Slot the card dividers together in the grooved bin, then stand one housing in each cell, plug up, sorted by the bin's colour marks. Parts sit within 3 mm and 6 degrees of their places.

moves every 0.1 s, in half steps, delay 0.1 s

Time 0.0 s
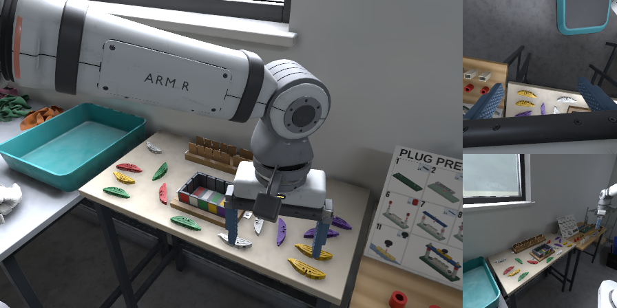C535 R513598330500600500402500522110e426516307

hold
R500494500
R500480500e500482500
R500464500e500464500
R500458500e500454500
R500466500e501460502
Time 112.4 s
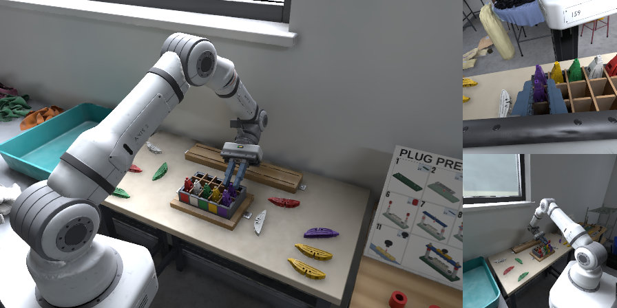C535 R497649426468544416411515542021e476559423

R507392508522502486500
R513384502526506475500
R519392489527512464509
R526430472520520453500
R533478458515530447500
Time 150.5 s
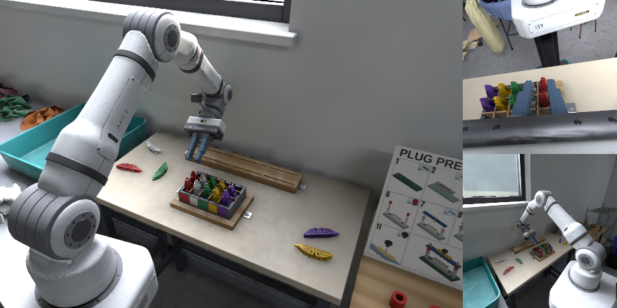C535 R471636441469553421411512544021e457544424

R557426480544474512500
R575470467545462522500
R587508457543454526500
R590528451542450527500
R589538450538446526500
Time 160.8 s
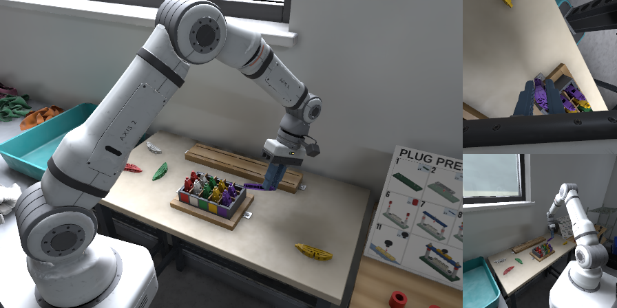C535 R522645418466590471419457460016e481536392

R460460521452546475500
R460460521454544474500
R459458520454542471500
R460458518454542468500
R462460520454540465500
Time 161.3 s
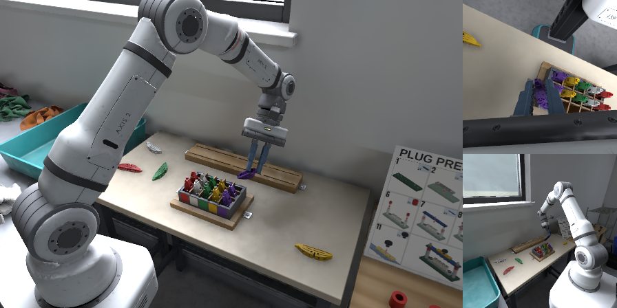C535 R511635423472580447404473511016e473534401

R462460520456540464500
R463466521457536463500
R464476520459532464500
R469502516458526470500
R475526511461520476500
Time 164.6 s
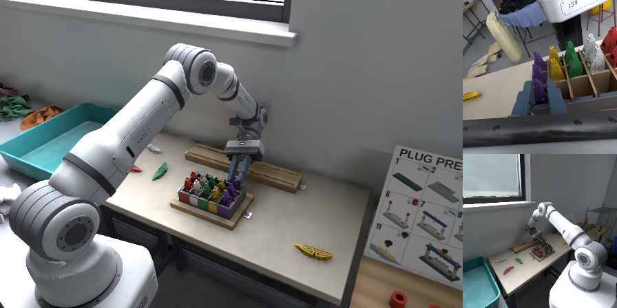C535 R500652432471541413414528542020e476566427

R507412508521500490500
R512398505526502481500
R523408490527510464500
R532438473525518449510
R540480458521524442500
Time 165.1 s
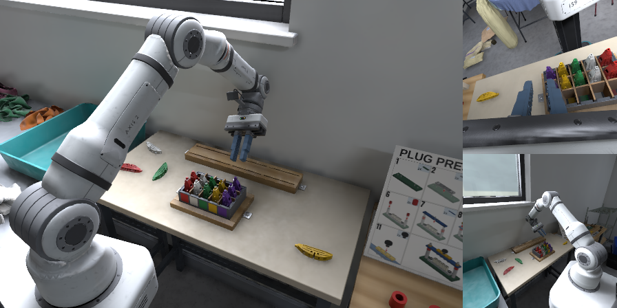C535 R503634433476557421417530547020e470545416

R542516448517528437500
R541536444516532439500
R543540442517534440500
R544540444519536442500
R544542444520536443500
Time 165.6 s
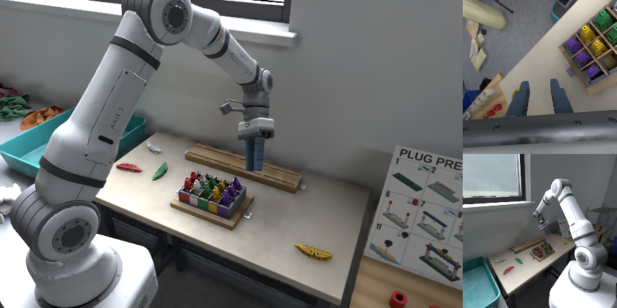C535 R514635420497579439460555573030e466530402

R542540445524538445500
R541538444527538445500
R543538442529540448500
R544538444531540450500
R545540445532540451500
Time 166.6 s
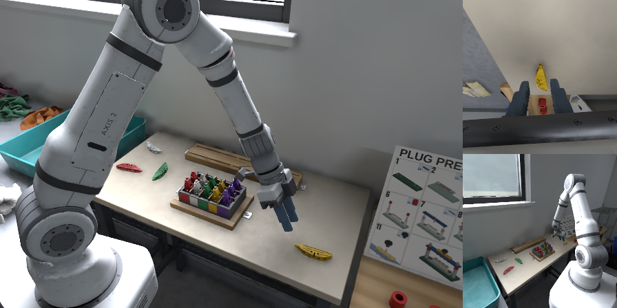C535 R536657392539587470551507586030e473525385

R508526493
R503510497
R500500500499500498500
hold
hold
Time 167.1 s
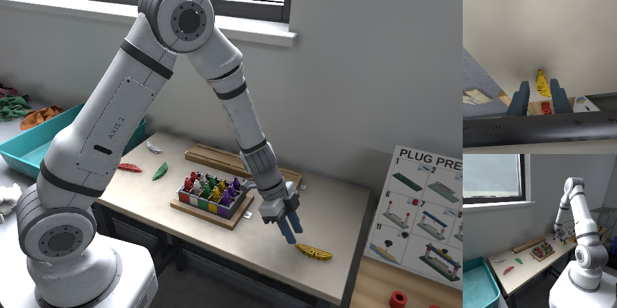C535 R538663390542587473555500584030e477529385

R509516495
R518534490
R522542489
R518532493
R508516493
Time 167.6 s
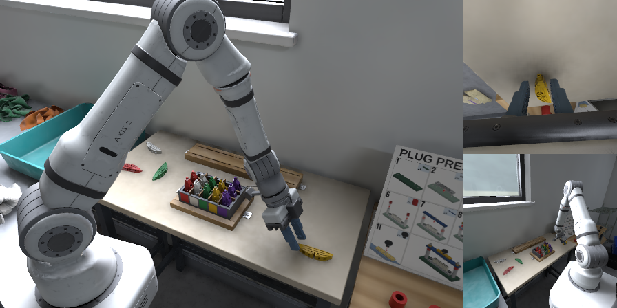C535 R541667389542587472555500584030e482533386

R503506497
hold
R500498500500500500483
R500498500
hold
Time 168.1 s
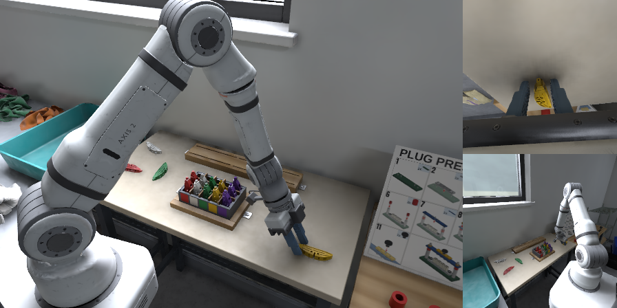C535 R542671388542587472555500584030e484535386

hold
hold
hold
hold
R500500500500500500496
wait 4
R494480505498496504504
R486458512494492508500
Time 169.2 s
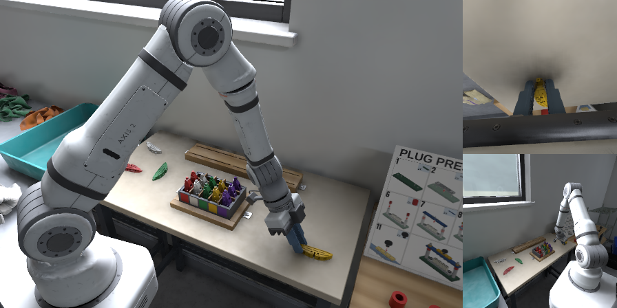C535 R542671388542586472555500583017e484535386

R476444524485484516500
R466442534477474525500
R455440546472466535500
R444434554468460543500
R439430561468456549500
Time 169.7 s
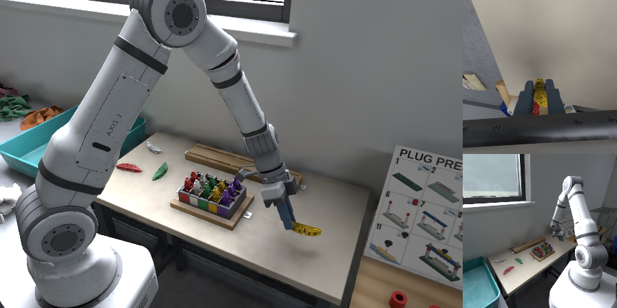C535 R534656396531588464534525591017e474527387

R439428563471454552500
R437428562473454555500
R437426562475456556500
R437426562477456556500
R439426561480456559500
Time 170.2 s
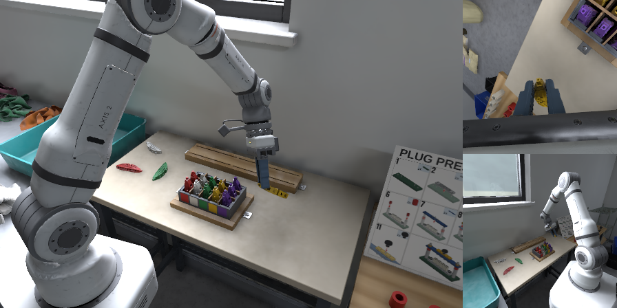C535 R517637412507586450479550584017e464524393

R439424561483456560500
R440424562486458560500
R442430561487460561500
R443444557487464561500
R453486546483472557500
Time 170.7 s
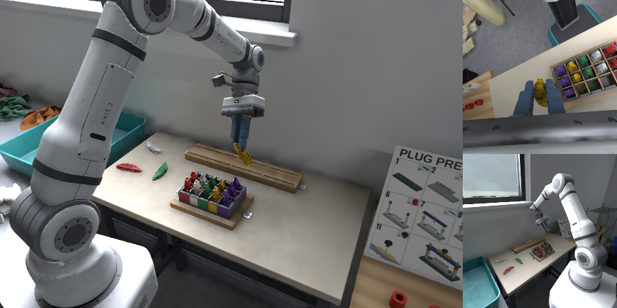C535 R503619427487578439431538562017e460526400

R462530535481480548500
R477566522479488534500
R489576509481494521500
R496570501484498512500
R499556498488498505500
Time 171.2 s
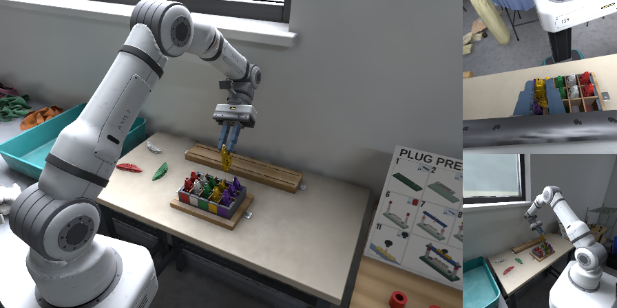C535 R494629435472557423412516544017e465541415

R499532498
R499512498498500501500
R500500497
hold
R500502500
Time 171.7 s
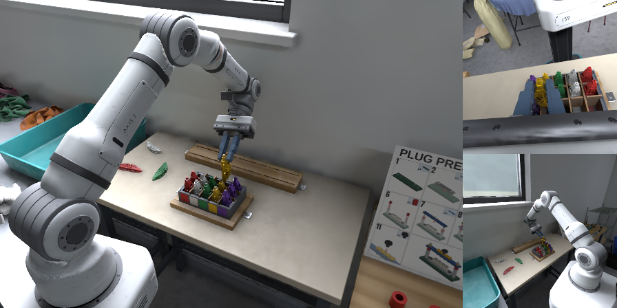C535 R494635435471554421411516543017e468547420

R501516502497500500500
R503536503496500501500
R503550503494500502500
R501554504494500502500
R501552502497500503500
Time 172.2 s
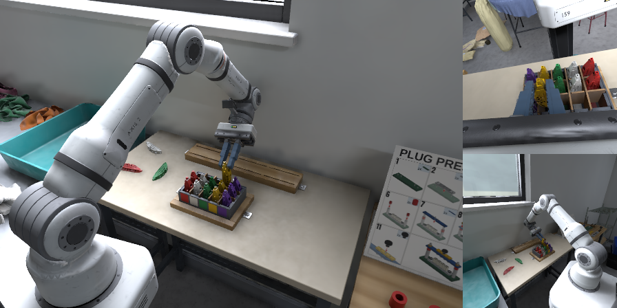C535 R494641435471551419411516543017e470552423

R501548502
R501536502500500500500
R500524500
hold
hold
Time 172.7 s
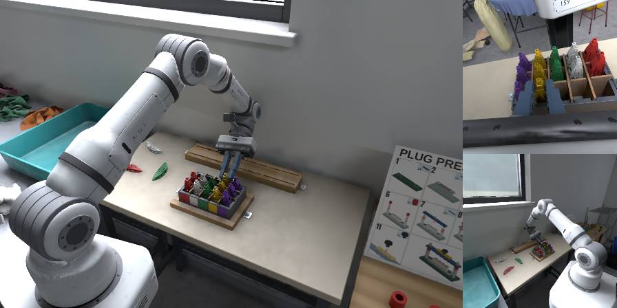C535 R494652436470549418411516542017e472560426

R500500500
hold
R500500500500500500510
R500500500500500500504
hold
hold
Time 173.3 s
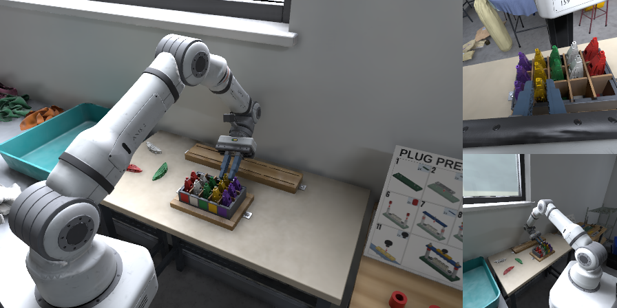C535 R494652436470549418411516542021e472561426

hold
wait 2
R501474502506500498500
R501444507515500495500
R498412513523500490500
R490400519532500485500
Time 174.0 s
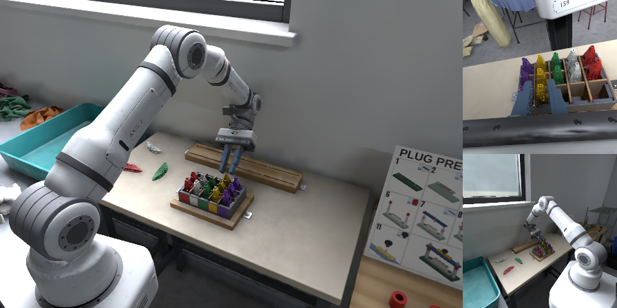C535 R494645437471555422411515543021e471555424

R464416529546500479500
R434452533556500473509
R408504534559500470500
R397546536559500470500
R392566537557502472500
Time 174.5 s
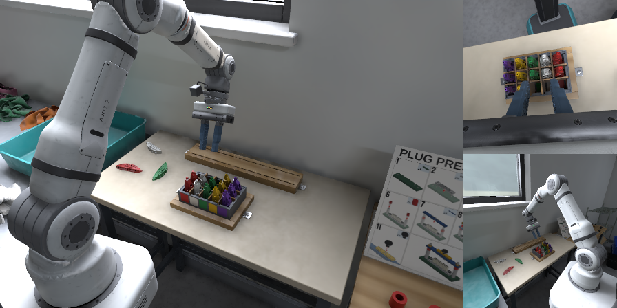C535 R479634444487588454414513550030e453528407

R392566537557502472500
R391564536557502472500
R397562536556502473500
R413552530549502477500
R432540525540502482500
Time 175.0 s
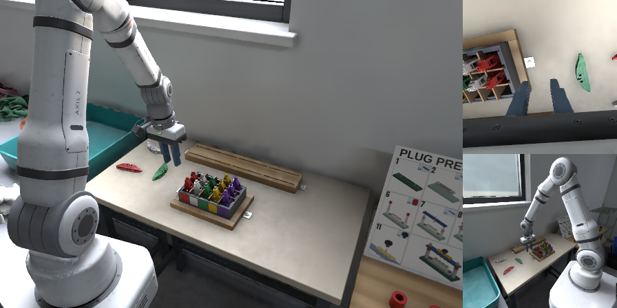C535 R454649452508600498417508556030e434517398

R448528519529500488500
R461522515522500492500
R472516511516502494500
R478514508512502495500
R480512507512500495500
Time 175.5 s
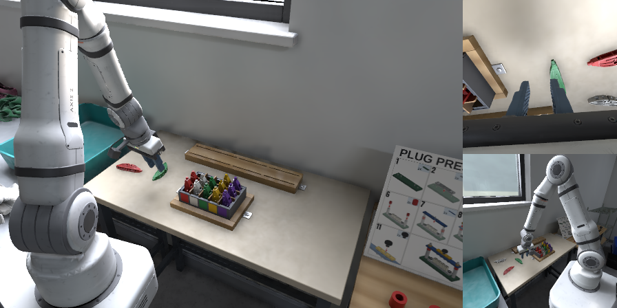C535 R441656456520595523419503558030e426517400

R481512509512500495500
R481512509512502495500
R481514509512502495500
R485518510509500495500
R489518512507500496500
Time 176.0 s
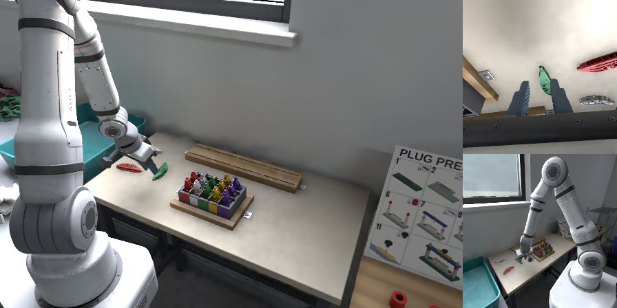C535 R436660457524592531419501559030e422519404

R497514508504500499500
hold
hold
R500498500
hold
R500500500
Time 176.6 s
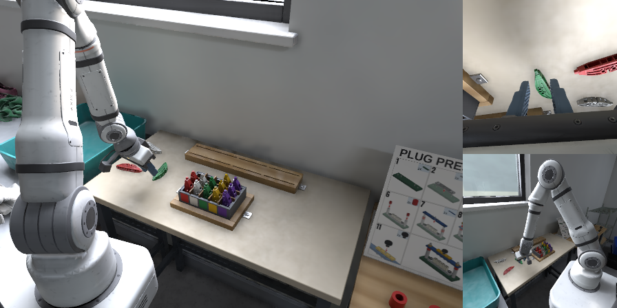C535 R435663459525591534419500558030e420521407

R504514505
R511532509
R513540512
R512536511
R505522506
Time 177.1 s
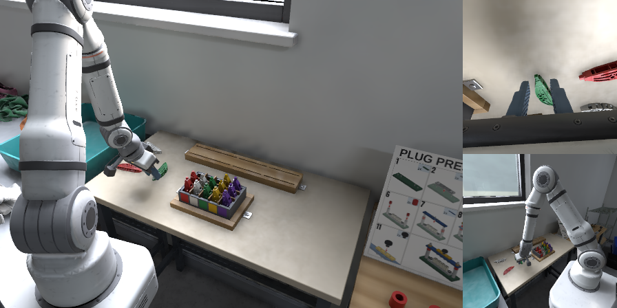C535 R437669461525591534419500558030e421525413

hold
hold
R500500500500500500484
hold
hold
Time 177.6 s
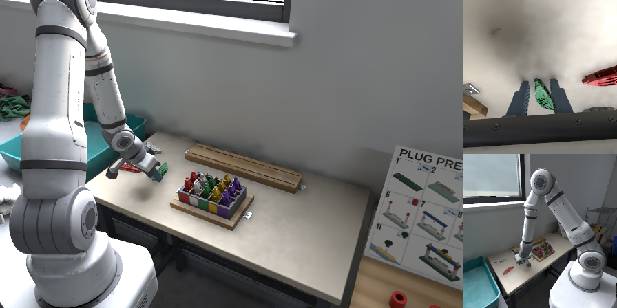C535 R437671461525591534419500558027e422528416

hold
hold
hold
R502480499498500501493
R505462496
R509456495494500502500
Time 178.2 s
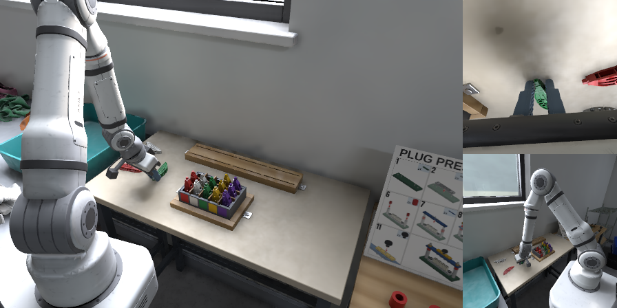C535 R437670461525591534419500558017e422527415

R512464492491502502500
R513472494490502503500
R512478492491500505500
R512482492491500505500
R513484494490500503500
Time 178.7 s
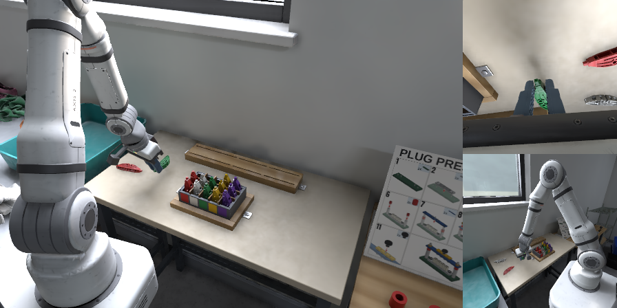C535 R440661460522594528419502559017e424521406

R515484493490502503500
R518482490488502505500
R522480486484502506500
R528476484479500510500
R542466475468502515500
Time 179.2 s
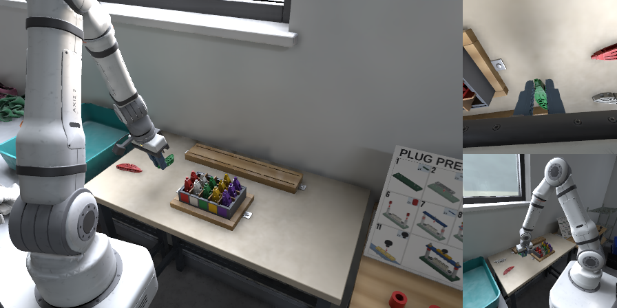C535 R444656458519597518420505560017e427518402

R558454466456504519500
R571444460446504526500
R580436455440504528500
R586428453437504528500
R587426451433504526500
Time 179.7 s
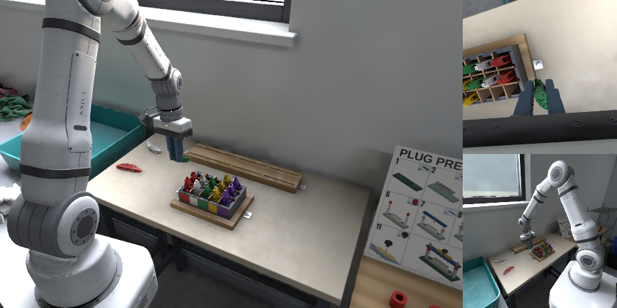C535 R460644450501598478420514558017e438519401

R586430453433504526500
R584438457434504525500
R572466461440504522500
R555500469446502517500
R533530480459500511500
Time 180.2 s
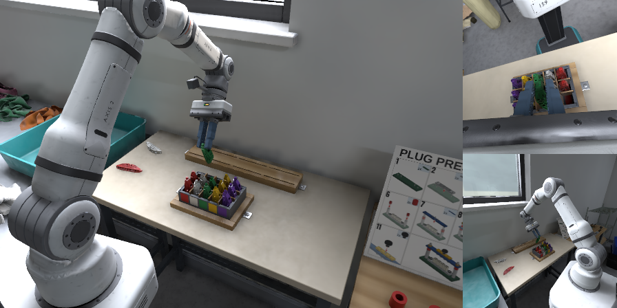C535 R481628439479570431418525551017e455533413

R515542490474498507500
R505532496
R500514497496500501500
hold
hold
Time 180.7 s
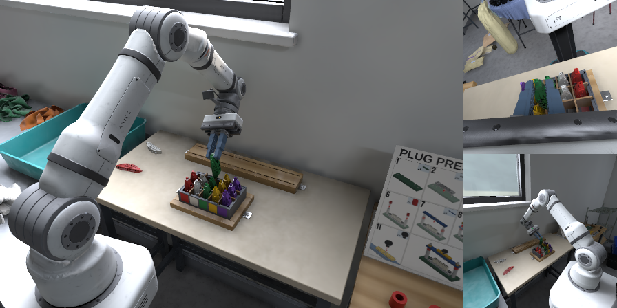C535 R485635437476552418416530545016e462545422

R503514503498500501500
R504528505495500507500
R507538508489500509500
R506538510487500509500
R505542509488498508500
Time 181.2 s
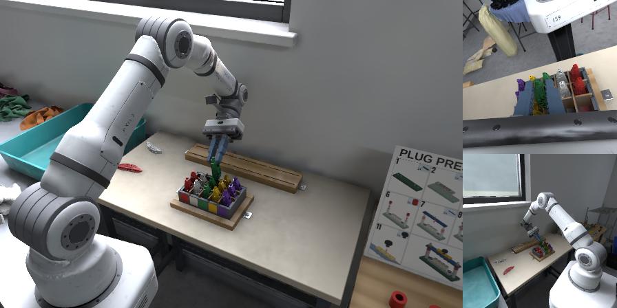C535 R486639437473548416415529544016e465551425

R504542507491498505500
R503540503494500502500
R500534500
R499526498
R500518500
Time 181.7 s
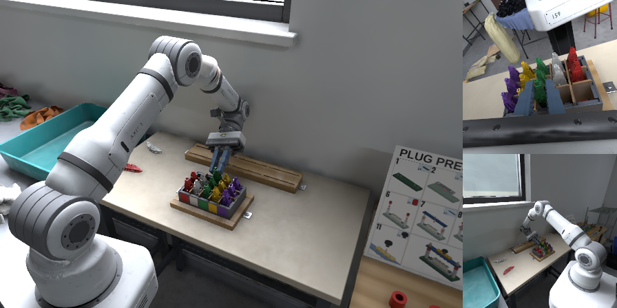C535 R487650439472540413413529541016e468563431

hold
hold
hold
R499500498500500500510
R500500500500500500504
hold
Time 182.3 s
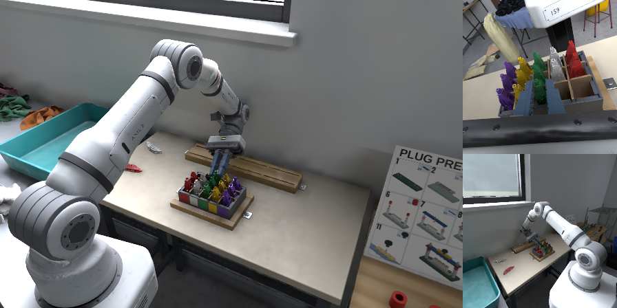C535 R487652439472541413413529541016e468564431

R500500500
hold
hold
hold
hold
R501472504507500499500
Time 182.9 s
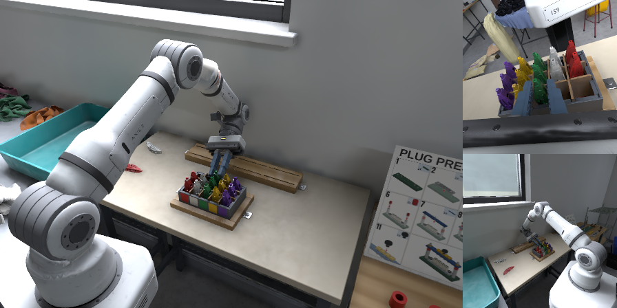C535 R487652439472541413413529541020e468565431

R502442511516500494500
R492414528524504482500
R478410545528510468500
R455444565525522452500
R436488576520532443519
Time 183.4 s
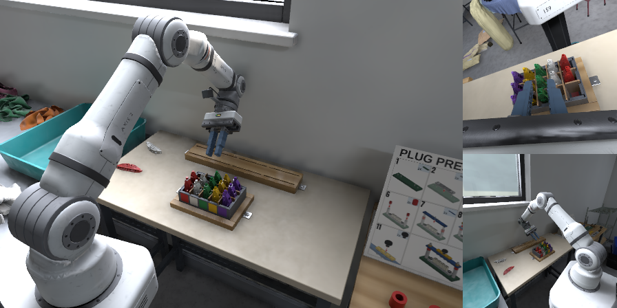C535 R484635446476560423421534551020e462549425

R424522581517538440500
R422534581516542442500
R423536579517546443500
R423538579518548445500
R423538582521550448500
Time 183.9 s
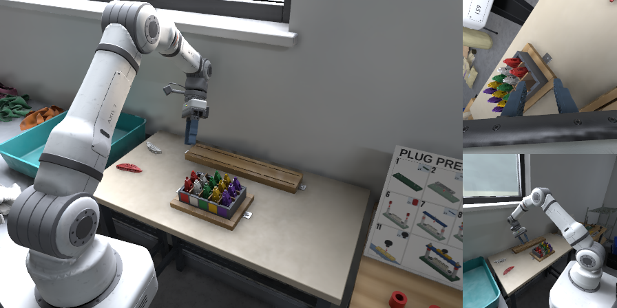C535 R464642466489580441469554578039e447543427

R422536581522552449500
R422536581525554452500
R423536582527556455500
R423536582530556458500
R424536581530556461500
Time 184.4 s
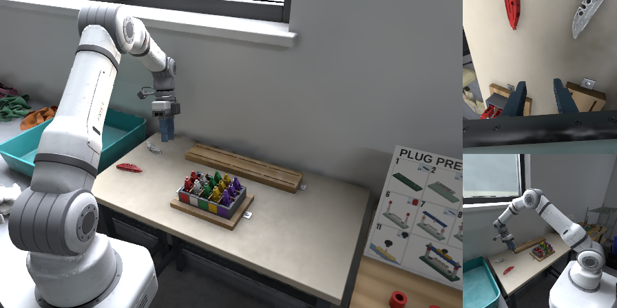C535 R444651487503592461530536588039e433545432

R425534578531556465500
R431534573529554470500
R448536556523542478500
R468534536517526486500
R486522517510512494500
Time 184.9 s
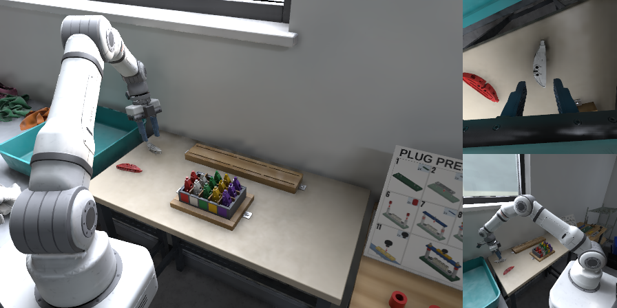C535 R427659504515597479569505572039e420552437

hold
hold
hold
R503518495
R506538489
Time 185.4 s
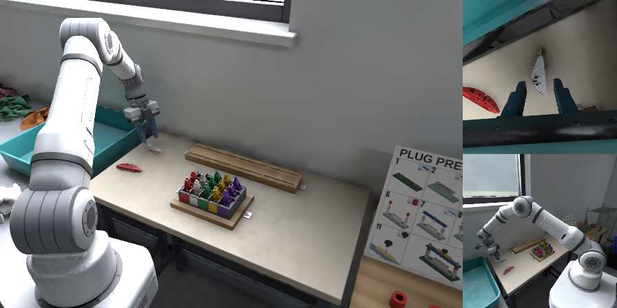C535 R425662506517597482573500568039e418554438

R508546488
R506536492
R503520495
hold
hold
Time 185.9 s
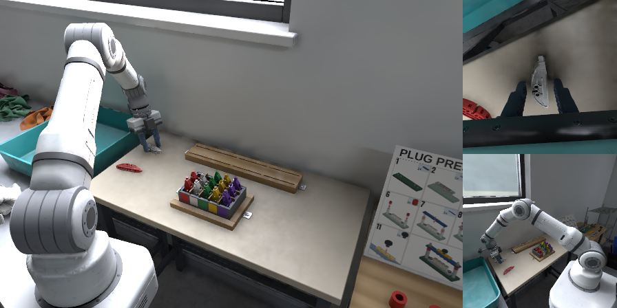C535 R427671504517597482573500568039e419557440

R500498500499500498480
hold
R500500500500500500500
hold
hold
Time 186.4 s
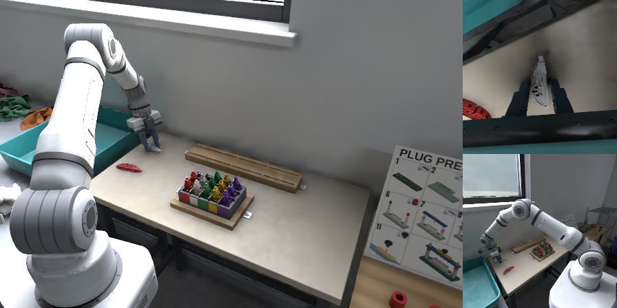C535 R427671504517597482573500568026e419557440

hold
hold
R500498500500500500496
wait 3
R505482490
R516466478
R536464453
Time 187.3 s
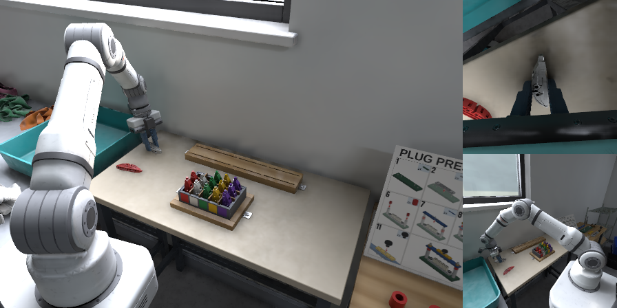C535 R427670503517597482573500568022e419556440

R552478429
R562492415
R563500414
R556512428
R544520444
